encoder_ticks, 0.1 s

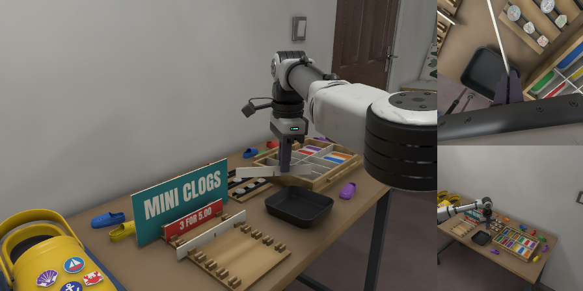R joints -25 83 82 88 -82 -97 -91, 781 -179 91, 1 1 -100, 49 -87 0, 2. Torso joints 631. Base. Camera 632 492 385, 40 -85 -33, -91 -41 -3
1765,2993,2984,3048,1118,939,1008,2,631,0,0,2048

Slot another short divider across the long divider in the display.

1840,3000,2990,3032,1118,948,1079,0,631,0,0,2048
